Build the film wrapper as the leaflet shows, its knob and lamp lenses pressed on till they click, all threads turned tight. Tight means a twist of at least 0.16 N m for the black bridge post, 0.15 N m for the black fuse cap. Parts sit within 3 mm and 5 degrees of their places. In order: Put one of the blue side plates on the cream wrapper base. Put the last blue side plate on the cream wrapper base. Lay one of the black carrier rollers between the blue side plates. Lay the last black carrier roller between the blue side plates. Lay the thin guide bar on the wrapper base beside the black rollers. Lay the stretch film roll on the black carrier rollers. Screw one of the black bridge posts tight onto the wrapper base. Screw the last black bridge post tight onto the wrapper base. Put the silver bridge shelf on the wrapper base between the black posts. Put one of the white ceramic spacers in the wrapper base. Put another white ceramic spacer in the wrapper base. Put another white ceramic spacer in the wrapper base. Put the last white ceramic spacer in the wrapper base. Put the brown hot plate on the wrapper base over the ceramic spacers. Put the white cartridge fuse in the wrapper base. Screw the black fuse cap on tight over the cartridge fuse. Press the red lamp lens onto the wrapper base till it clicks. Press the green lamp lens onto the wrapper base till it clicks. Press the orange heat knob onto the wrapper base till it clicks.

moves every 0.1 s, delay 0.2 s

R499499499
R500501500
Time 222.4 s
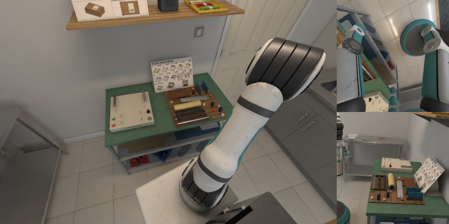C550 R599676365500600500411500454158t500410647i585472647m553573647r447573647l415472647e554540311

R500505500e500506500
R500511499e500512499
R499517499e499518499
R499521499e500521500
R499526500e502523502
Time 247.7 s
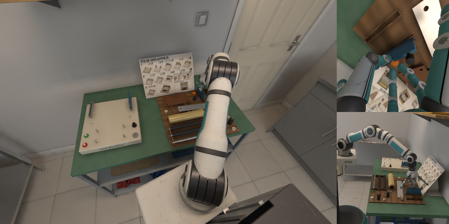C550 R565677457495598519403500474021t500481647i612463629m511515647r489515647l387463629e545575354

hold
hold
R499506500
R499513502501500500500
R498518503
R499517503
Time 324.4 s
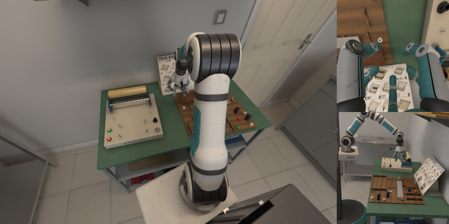C550 R517651421497599511431490571069t500451647i537488647m523532647r477532647l463488647e525542324

R551499492499490498500t500511500i497501500m498497500r502497500l504501500
R552500492499490498500t500503500i498501499m499498499r501498499l502501499
R551499491499490498500t500506498i488504496m492489496r508489496l512504496
R551499491499490499500t500501500i499500500m499499500r501499500l501500500
R551499491499491499500t500504501
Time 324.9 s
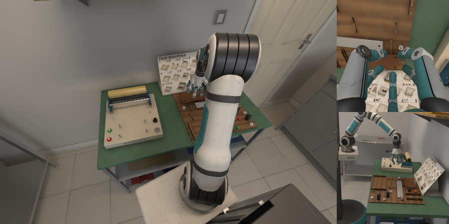C550 R545651416498600509419493558047t500466647i528491647m518524647r482524647l471491647e533541322

R551500491499491498500t500499501i503499501m502502501r498502501l498499501
R550499491499490498500t500507497i491503496m494492496r506492496l510503496
R550500491499490499500t500502500i502499501m501501501r499501501l499500501
R551502491499490499500m502503501r498503501l496499501
R551504491499490498500i506498502
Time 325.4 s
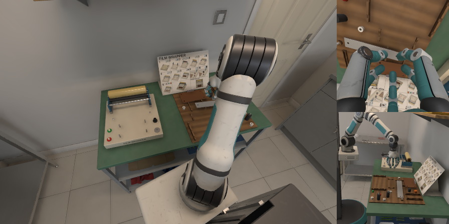C550 R572651412498600506409496542037t500470646i524492645m515520645r485520645l476492645e542543323

R550507491499490498500
R549511491499490499500
R548514492499489499500
R547517492499489499500
R545520492499490499500
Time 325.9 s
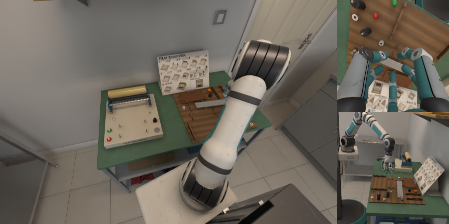C550 R599655408498600504403498524041t500471647i527491646m517523646r483523646l472491646e554548326

R544523492499490499500
R542526492500490499500
R540528492500490499500
R538528493499491498500
R533526494499492498500
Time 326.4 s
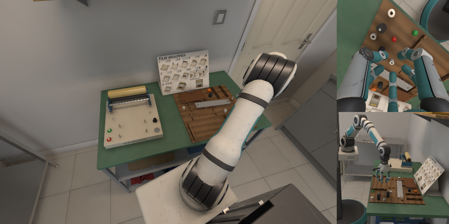C550 R623667404498600501400498505041t500471647i527491646m517523646r483523646l472491646e567559331

R526521495500493499500
R516513496500496499500
R506504497500498499500
hold
hold
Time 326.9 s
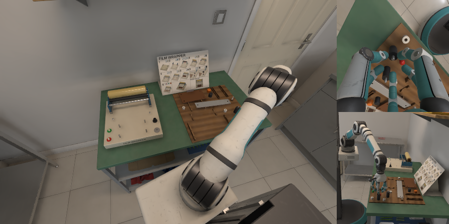C550 R639679401500600500400500491041t500471647i527491646m517523646r483523646l472491646e577571334

hold
R500500500
R500501500
R499506499
R498513499
